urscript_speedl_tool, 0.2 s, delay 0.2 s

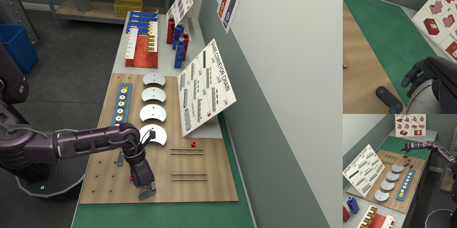R -17 632 193, 4 100 1, 48 -1 -88, 20, tips 14 17 90, 14 62 92, 5 37 63, -8 34 56, -18 33 50. Base. Camera 1527, 8 78 61, 99 -11 0

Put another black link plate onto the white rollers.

speedl(in_tool([-0.002, 0.026, 0.005, -0.02, 0.01, 0.09]), a=5)
rq_move(191)
set_thumb([0.000, 0.000, 0.000])
set_index([0.000, 0.000, 0.000])
set_middle([0.000, 0.000, 0.000])
set_ring([0.000, 0.000, 0.000])
set_little([0.000, 0.000, 0.000])
set_base([0.000, 0.000, 0.00])
